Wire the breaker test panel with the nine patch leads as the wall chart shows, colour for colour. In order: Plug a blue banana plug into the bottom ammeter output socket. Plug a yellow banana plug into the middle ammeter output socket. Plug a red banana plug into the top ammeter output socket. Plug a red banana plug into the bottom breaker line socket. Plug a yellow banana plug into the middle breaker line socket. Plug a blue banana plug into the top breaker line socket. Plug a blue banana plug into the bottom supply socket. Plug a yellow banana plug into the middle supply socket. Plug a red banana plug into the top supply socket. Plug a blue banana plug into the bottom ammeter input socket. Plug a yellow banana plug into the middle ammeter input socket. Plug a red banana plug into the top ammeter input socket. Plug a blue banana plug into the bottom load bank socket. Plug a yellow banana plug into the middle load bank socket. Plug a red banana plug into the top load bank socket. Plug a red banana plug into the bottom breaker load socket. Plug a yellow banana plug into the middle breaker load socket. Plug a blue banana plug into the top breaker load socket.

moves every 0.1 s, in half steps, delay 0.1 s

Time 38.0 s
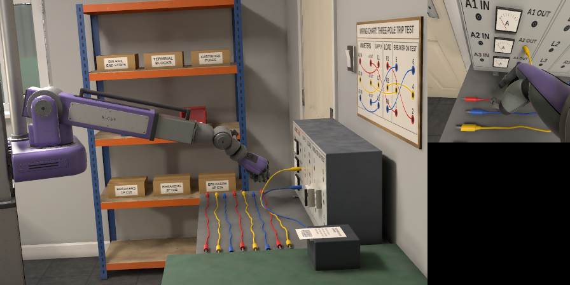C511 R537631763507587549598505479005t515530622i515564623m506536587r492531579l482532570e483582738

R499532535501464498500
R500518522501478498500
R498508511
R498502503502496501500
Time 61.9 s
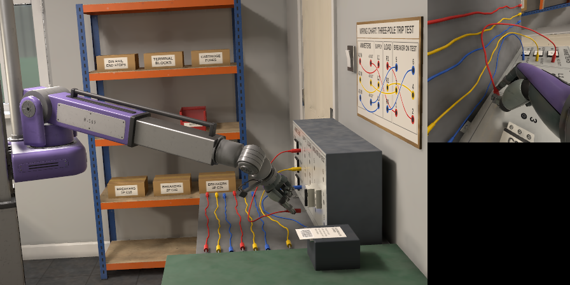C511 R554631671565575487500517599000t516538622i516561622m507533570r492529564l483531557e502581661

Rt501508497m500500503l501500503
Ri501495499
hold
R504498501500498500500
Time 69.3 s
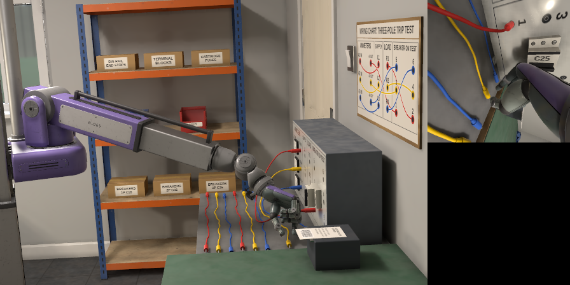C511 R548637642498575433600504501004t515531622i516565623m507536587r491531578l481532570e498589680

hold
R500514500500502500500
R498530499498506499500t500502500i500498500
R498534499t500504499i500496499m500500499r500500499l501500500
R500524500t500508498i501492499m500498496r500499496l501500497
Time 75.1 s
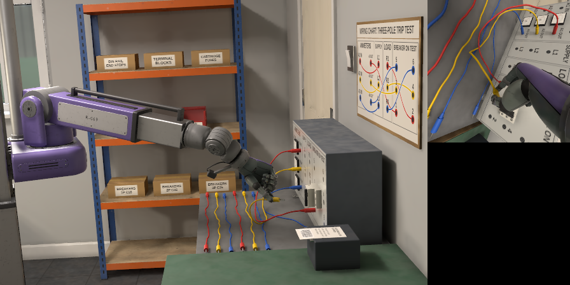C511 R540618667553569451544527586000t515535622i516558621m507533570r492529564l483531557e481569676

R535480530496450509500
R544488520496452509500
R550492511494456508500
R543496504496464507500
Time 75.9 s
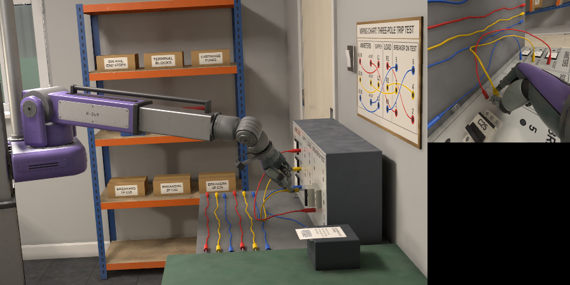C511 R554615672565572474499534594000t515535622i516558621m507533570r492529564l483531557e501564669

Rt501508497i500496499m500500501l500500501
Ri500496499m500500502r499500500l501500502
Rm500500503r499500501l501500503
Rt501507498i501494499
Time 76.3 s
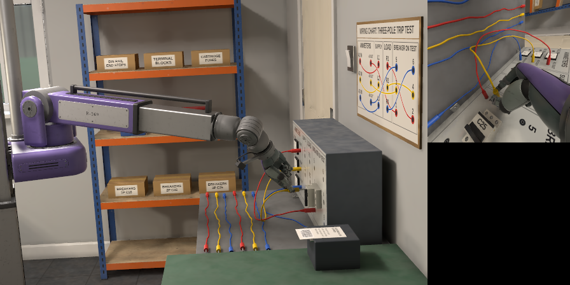C511 R554615672565572475499534594000t515536621i516559622m507533572r492529565l483530558e501564669

hold
R502498501
R513498502501502498500
R526498500499502497500
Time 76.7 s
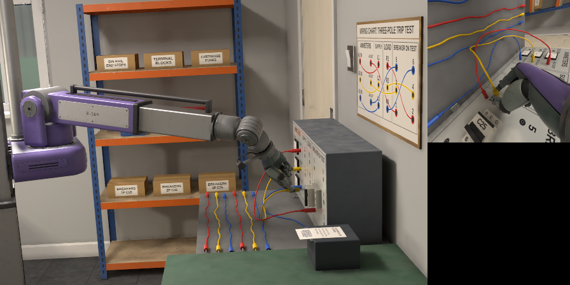C511 R555615672565572475499534594000t515535622i516559622m507533573r492529566l483530559e502564669

R532500499501502496500
R529498500501502496500
R521498502499502497500
R514496500
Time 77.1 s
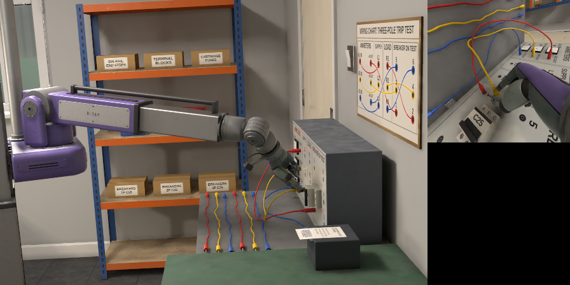C511 R561615672566570474502534594000t515535622i516559622m507533573r492529566l483530559e507565669

hold
R500498500
hold
hold
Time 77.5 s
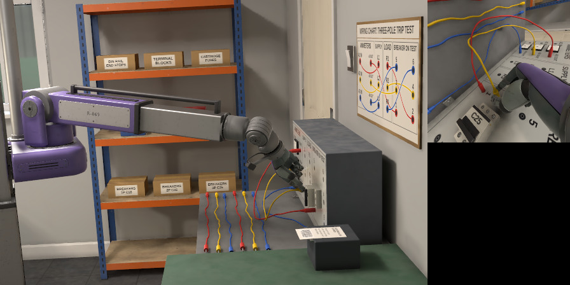C511 R562615672566570473502534594000t515535622i516559622m507533573r492529566l483530559e508565669

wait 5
R502496497t501510496i501493498m500500501
R508496496t502514495i502488497m499500500
R509496497t502515494i502487496m500500498r500500498l501501500
R512498500t502515493i502485495r500500497l501501499
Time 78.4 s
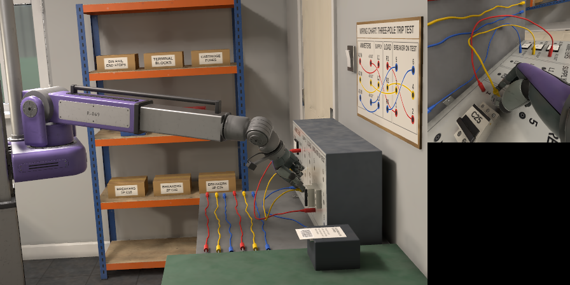C511 R563615672566570473502534594000t515536621i517559622m507533573r492529566l483530559e509565669

R514498500t502518492i502482494m500500498
R517500499t502521490i503479492m500500498
R516500498t502523489i504475490
R516498498t502524488i504471488l501500500
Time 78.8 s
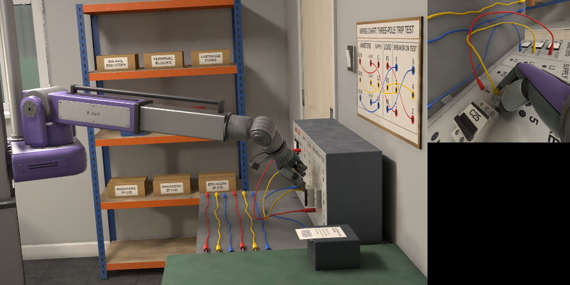C511 R565615672566570474501534594000t517538620i520559622m507533571r492529564l483531557e511565668

R516500498t501526486i501469485
R518500498
Rt502525487i505469486
hold
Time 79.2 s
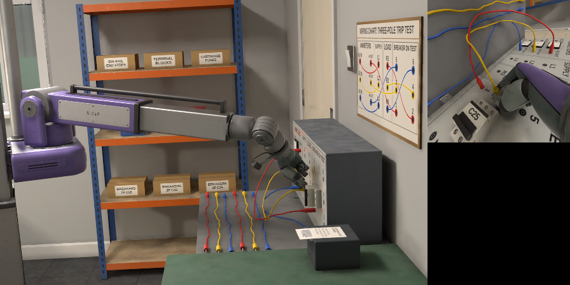C511 R567615672566570474501534594000t517539620i517560622m507533570r492529564l483531557e513565668

R510498499
hold
hold
R504498498
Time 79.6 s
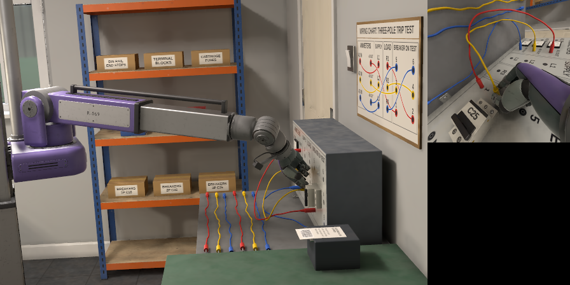C511 R567615672566570474501534594000t517539620i517560622m507533570r492529564l483531557e513565668

R498496499
R494496501
R493496500
hold
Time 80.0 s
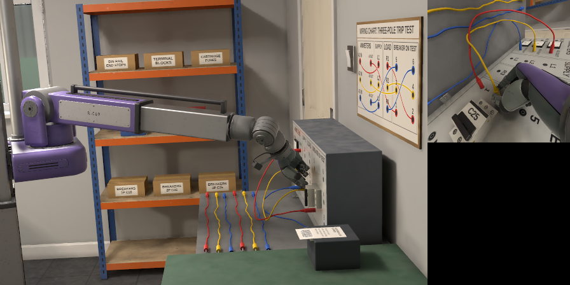C511 R566615672566570473501534594000t516539620i516560622m507533570r492529564l483531557e512565669

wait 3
R497494501
Rt503525488
hold
hold
Rt502513495i503483495
Rt500500499i500501500r500500499l501500500
Rt500499500r500500499l500500499
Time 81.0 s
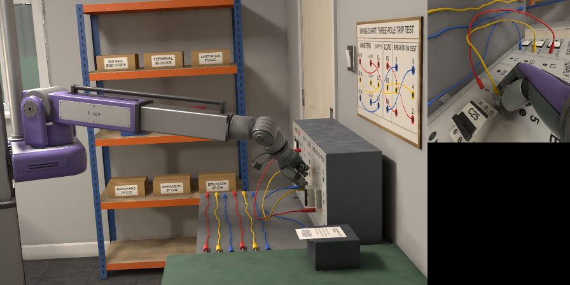C511 R566615672566570473502534594000t515538621i516560622m507533570r492529564l483531557e512565669

Rr499500500l500500501
Rt500499500i499500500r500500501l500500501
R497498501r500500501
Rt500495500i499504501m500500501
Rt500493501i499506501m500502505r500500503l500501504
Rt500493501i499506501m500501510r500499506l500500508
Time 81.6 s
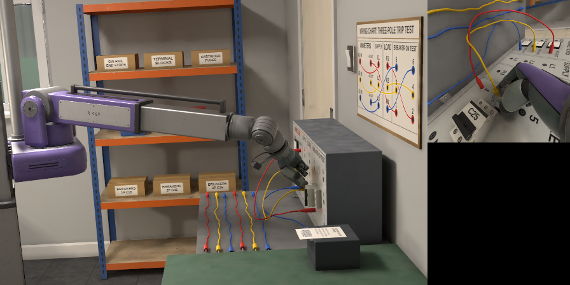C511 R566615672566570473502534594000t515534621i515565623m507533571r492529565l482531558e512565669

Ri500502500m500500509r499501509
Rm499502509l500501507
Ri500499500m499502507r499502505
R493490500m500501503
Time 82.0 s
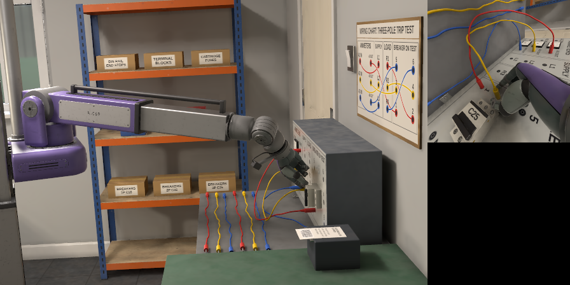C511 R566615672566570473502534594008t515528622i515568623m506535583r492530574l482531567e512565669

R483476501m500501503r500501502l500501502
R464466500503508502500r500501502l500501502
R442466500511522505500
R425474501516536508500t500496500i500503500
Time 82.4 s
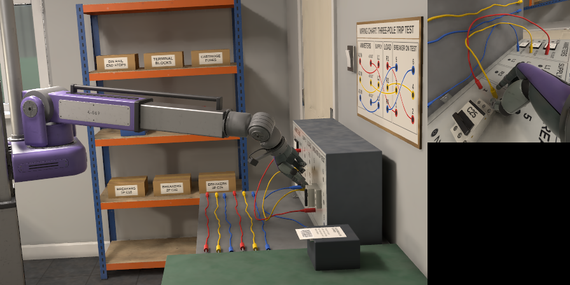C511 R561610672564571472505532594009t515528622i515568623m506536587r491531578l482533569e505560669

R419482499519544510500t500493500i500507500l501500501
R421494493521548512500t500490500i500510500
R426506485524548511500t500489500i500511500
R431518474524550511500t500489500i500511500l500500501
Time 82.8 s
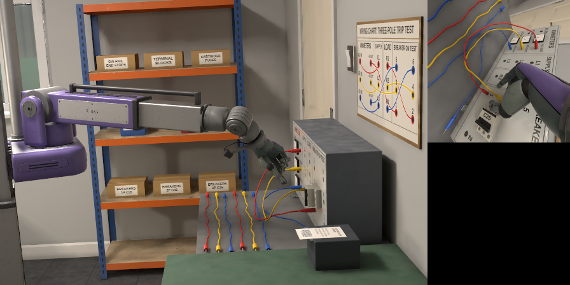C511 R544608671549580465533520592021t515520622i515576623m506536587r491531578l482533570e489558671

R438528464523550513500t500489500i500510499
R445536456523550513500t500489500i500510499
R453542452523548513500t500489500i500510498
R466542449523548513500t500490500i500509498
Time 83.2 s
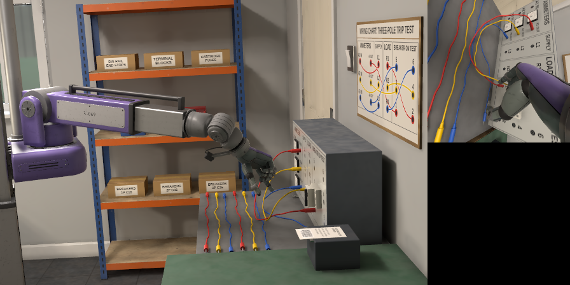C511 R531615663529589466563509577042t515506622i515589622m506536587r491531579l482532570e479564666

R486542448521550512500
R514542449521550512500
R542540454521548512500
R565536456521548512500
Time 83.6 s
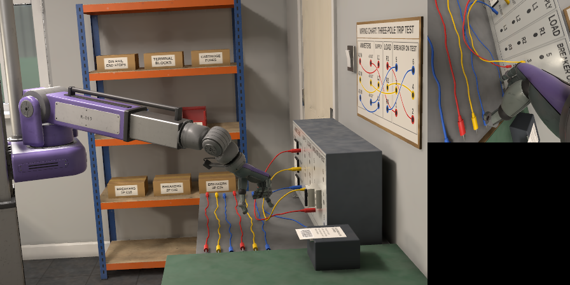C511 R529623653512595473583505555053t515498622i515596621m506536587r491531579l482532570e480569661

R575532463521550512500
R577526467522548510500
R579524468522548510500
R568520473518540509500
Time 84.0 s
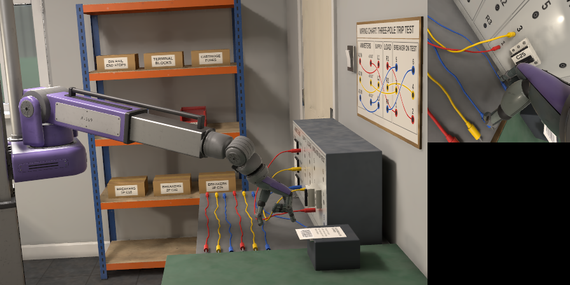C511 R545631645495599490598507520053t515498622i515596621m506536587r491531579l482532570e501575651

R550514483513530506500
R530506491508518503500
R513502494502510501500
R504498498500504500500
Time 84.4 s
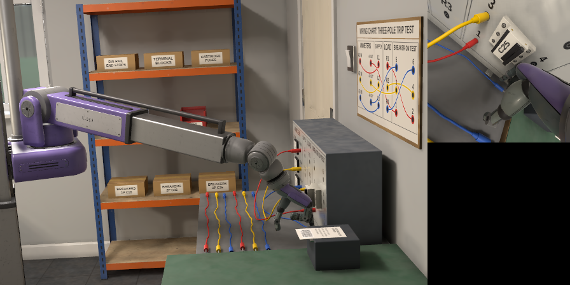C511 R554634641489599500599511502053t515498622i515596621m506536587r491531579l482532570e510577649

hold
hold
R499498502
hold
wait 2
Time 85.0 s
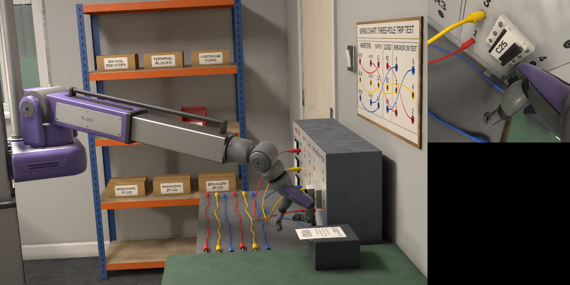C511 R555634641489599500599511501053t515498622i515596621m506536587r491531579l482532570e510577649

R502514504
R505528503
R505532503
R501528503498500499500
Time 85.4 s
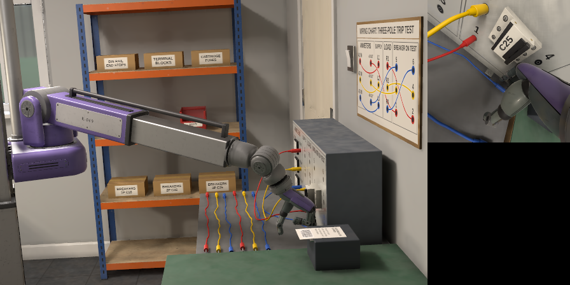C511 R556639642489599500599511501053t515498622i515596621m506536587r491531579l482532570e511581649

R490518501
R478508500
R471502500
R466500501
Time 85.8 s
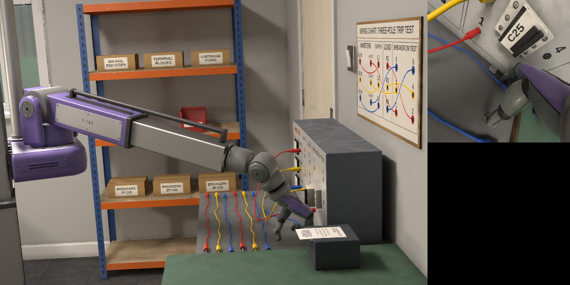C511 R552642642490599500599510501053t515498622i515597621m506536587r491531579l482532570e508584649

R464498500
R464498500
R464498500
R467498500
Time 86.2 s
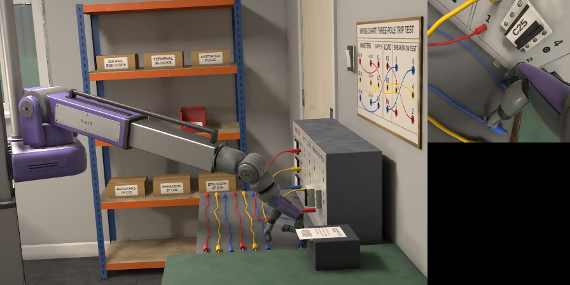C511 R545642642490599500599510501054t515498622i515597621m506536587r491531579l482532570e501584650

R467498500
R467496500
R476488501
R487478501
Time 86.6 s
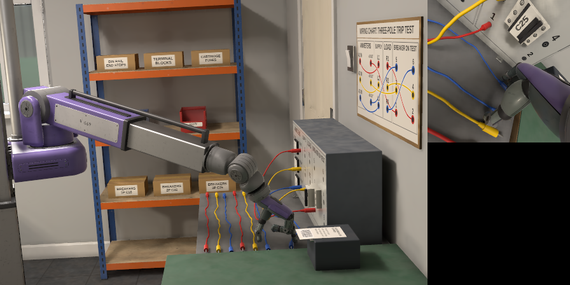C511 R539641642490599500599510501054t515498622i515597621m506536587r491531579l482532570e495583650

R493470500
R493468500
R494478501
R497490501
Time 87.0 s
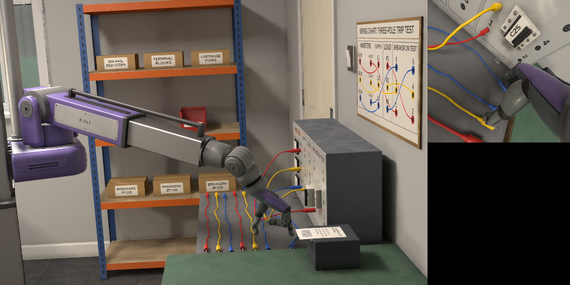C511 R538636642490599500599510501054t515498622i515597621m506536587r491531579l482532570e494578650

hold
hold
R503498502491498499500t500504500i500497501
R508500503478498497500t500507500i500493501
R514502504463498497500t500510500i500491502
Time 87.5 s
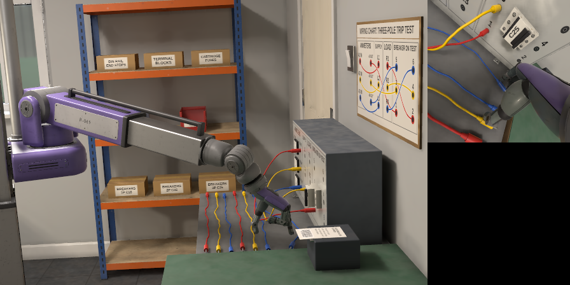C511 R538636641490599495599510501050t515500622i515595621m506536587r491531579l482532570e494578653

R520502506454500496500t500511500i500491501
R523502505448500495500t500509500i500493501
R523502505446498495500t500507500i500492500
R523504505446496495500t500505500i500491500
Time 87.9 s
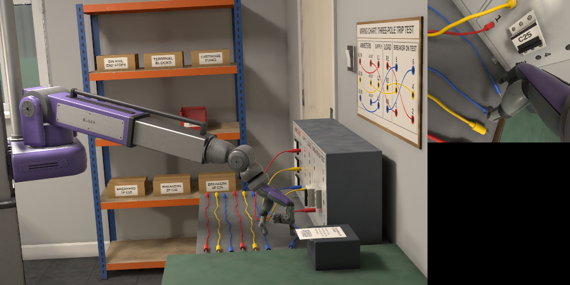C511 R543637641493593464600507498033t515512622i515584623m506536587r491531579l482532570e496582668

R521504504448498495500t500505500i500490500
R517502504460498495500t500505500i500489500
R512502503472498498500t500506500i500489500
R506500502484498499500t500506500i500492500
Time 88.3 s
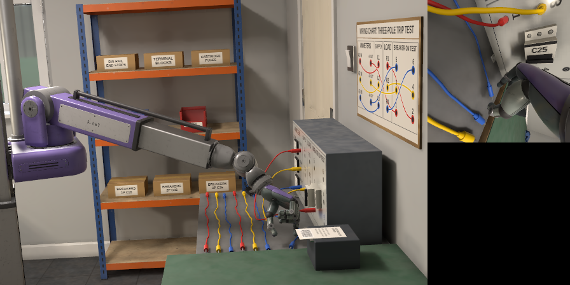C511 R547637641496578437600504498020t515519622i515571623m506536587r491531579l482532570e498588678

R502500501491500499500t501506500i500498500
Rt500508500i500498500
Rt500504500
Rt500505500
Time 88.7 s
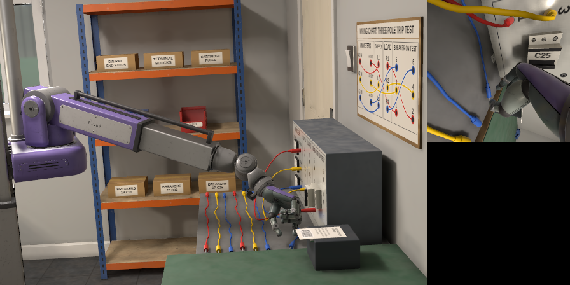C511 R548637641496574433600503498009t515527622i515566623m506536587r491531579l482532570e499589680

Rt500503499i500496499m500500499r500500499
Rt501509497i502490498m500499497r500499496l501499498
Rt500501500i500501500m500501500r500500499l500500501
Rt500506499i500497500m500500499r500500499l501500500
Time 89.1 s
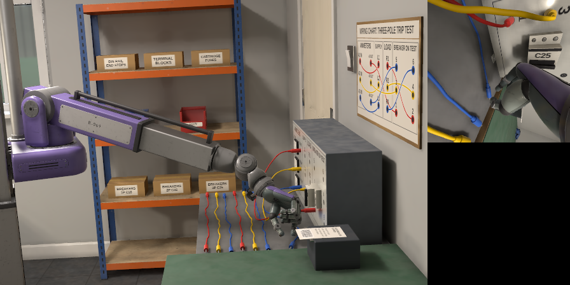C511 R548637641496574433600503498000t516533620i516559621m506536585r491531577l482532569e499589680

R497496501t501509497i501493498m500499498r500499497l501500499
R494494501507500504500t501504498i501497499m500499498r500499498
R492490504512498508500t500487502i499514502m500500501r500500499l500500501
R492486504515498510500t499475503i498526502m500501503r500501502l500501502
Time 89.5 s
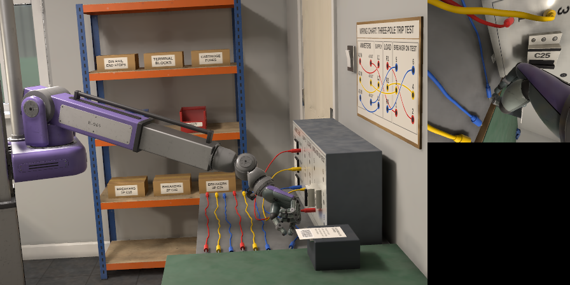C511 R547637641495576435600505499000t516538619i517557621m506535584r492531576l482532568e499587678

R494486506513498509500t499477502i499522501l500501502
R495492504509498504500i499512500
R496496502
R497496501502500501500
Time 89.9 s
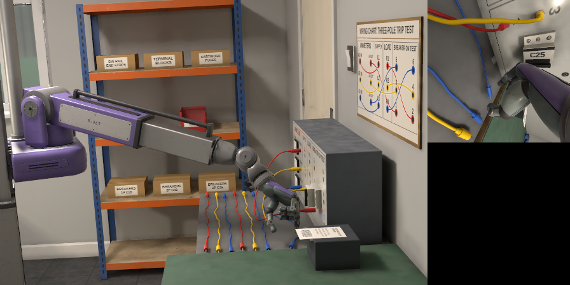C511 R546635642493580441600510501031t515513622i515582623m506536587r492532578l482532570e499584677

hold
hold
R502514501
R506528502
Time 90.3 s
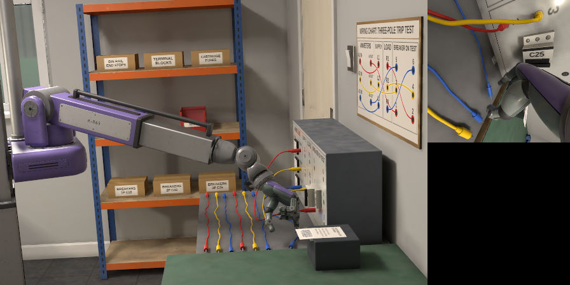C511 R546635642492580441599511501032t515512622i515583623m506536587r492532578l482532570e499584676

R506532502
R502526501
R492518502
R483510501
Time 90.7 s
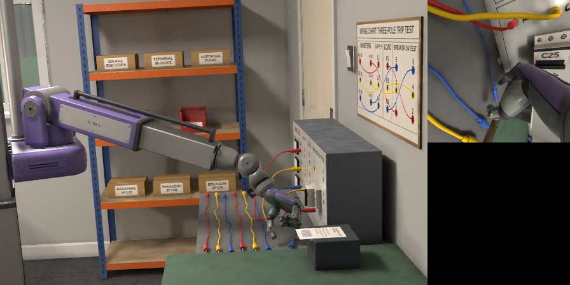C511 R547641642492580441599511501032t515512622i515582623m506536587r492532578l482532570e500589677

R474504500
R471498500
R478488500
R490478501
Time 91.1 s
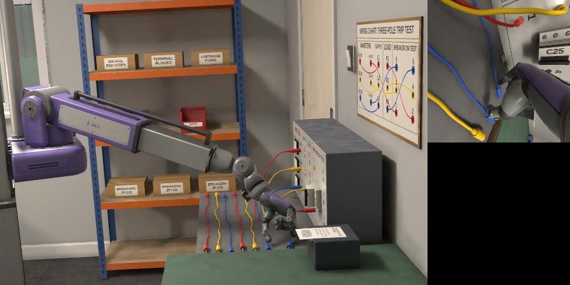C511 R542642642492580441599510501032t515512622i515583623m506536587r492532578l482532570e495589677

R494470501
R494468501
R496478499
hold
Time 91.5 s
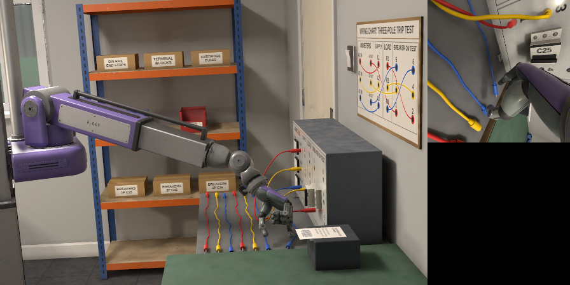C511 R541637643492580441599510501032t515512622i515583623m506536587r492532578l482532570e494584677

hold
hold
R504498498497510498500t500502500i500499500
R510500492493520496500t500506500i500495500
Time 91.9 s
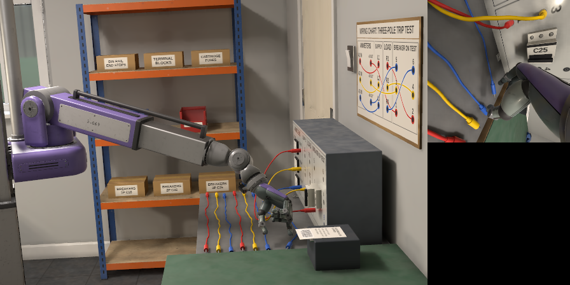C511 R541636642491580441599510498031t515513622i515582623m506536587r492532578l482532570e495585677

R518502488489532495500t500509500i500492500
R520502484486536496500t500509500i500491500
R519500486487532494500t500507500i500491500
R514500490489524495500i500493500
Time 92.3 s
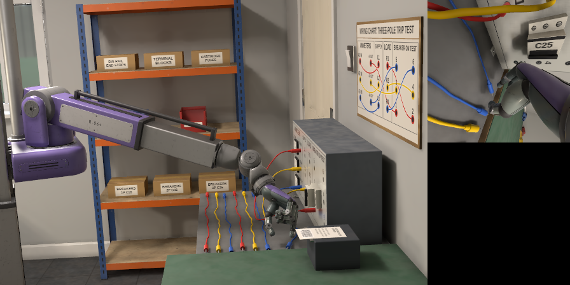C511 R544637639480576438597505475016t515523622i515572623m506536587r492532578l482532570e504588681

R508498496492514497500t500504500i501493499
R503498499t500502500
R500498500500502500500t500503500i500497500
Rt500504500i500501500
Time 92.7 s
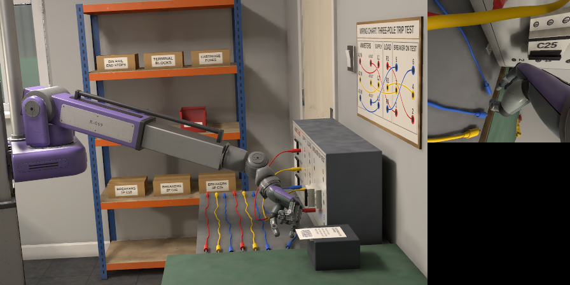C511 R546637638477574437595504469009t515526622i516565622m506536587r492532578l482532570e507589683

Rt500504500i499500500
Rt500504499i500498500
Rt501512496i502488497m500499497r500499496l501499498
Rt499501500i500499500m500499500r500499500l500500501
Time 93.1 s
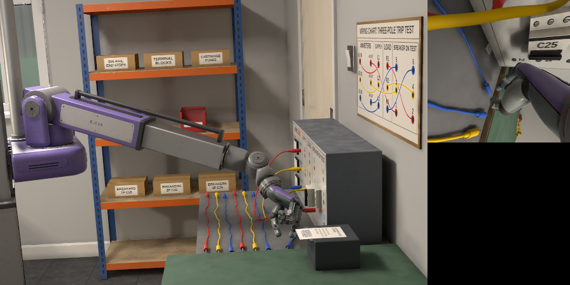C511 R546637638477574438595504469001t516533621i516561622m506536586r492531577l482532570e507589682

Rt500505499i500497499m500500499r500499499l501500500
R502500501500496500500t501509497i501493498m500499496r500499496l501500497
R507504500498488499500t499496501i499506501m500501501r500501500l500501501
R510514499498484499500t499495502
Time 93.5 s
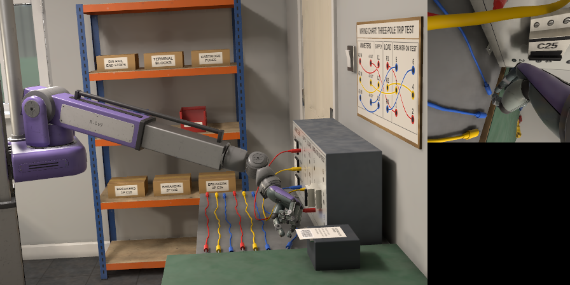C511 R546638638479574436596503472000t516539619i517557621m506535584r492531575l482532568e506590682

R509524501500484500500t500498501i500504501m500500501r500500501l500500501
R506526502500490500500t500498501i500501500m500500501r500500501l500500501
R503522499500494500500t500500501
R500514500t500504499i500497499m500500499r500500499l501500500
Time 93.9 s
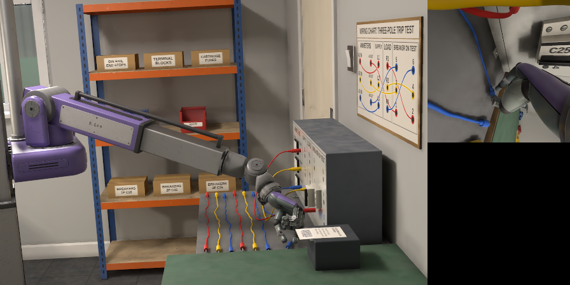C511 R548643638484574434598504480001t515534622i516564622m506536586r492531578l482532570e506594681

Rt501507498i501494499m500498496r500499496l502499496
R497500501m500498496
Rm500498496r500499496l501499496
Rm500498496r500499496l501499496
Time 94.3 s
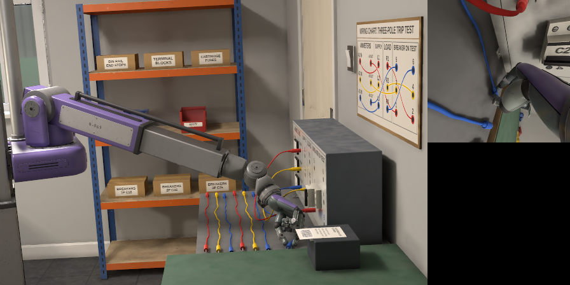C511 R548644638484574435598504480000t515537621i516561622m506534582r492530574l483531566e505595681

Ri500496499m500499496r500499496l501499496
Rm500499496r500499496l501500497
Rm500499496r500499496l501500498
Rm500499496r500499496l500501498
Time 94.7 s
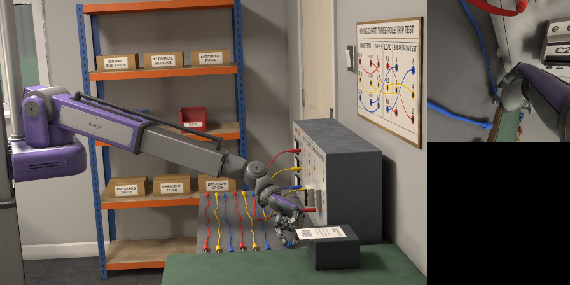C511 R548644638484574435598504480000t515537621i516561622m506532576r492529569l483530560e505595681

Rr500500496
Rm500500497
R498490499r499500497
R497474501l501500500
R481468500500494500500
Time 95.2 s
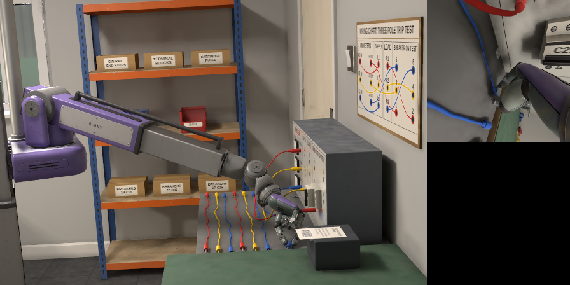C511 R548642638484574435598504480000t516537621i516561622m506532573r492529567l483531559e505593681

R455478499500484500500
R433490496500476500500r500501498
R424496495500472500500
R424496495500472500500t500503499
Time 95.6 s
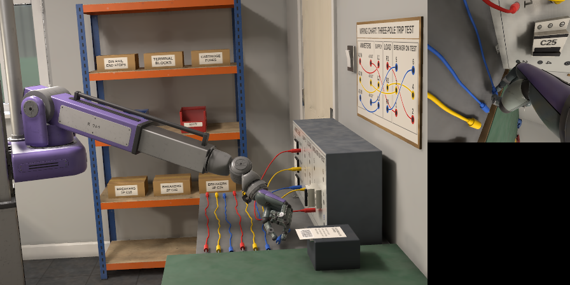C511 R537639638494574433600504495000t516537621i516561622m506532573r492529566l483531558e490591678

R426498496500474500500
R436502496500478500500
R453508498500484500500
R474508500500490500500
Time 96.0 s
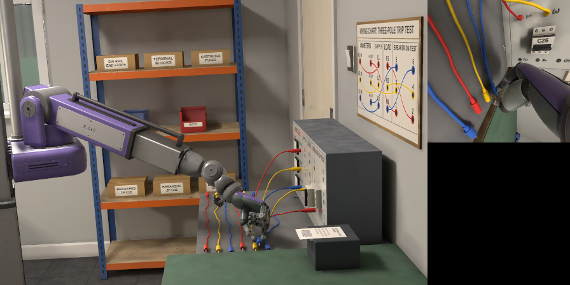C511 R525639637505574433599503512000t515537621i516561622m506532573r492530566l483531558e473591675

hold
hold
hold
hold
hold
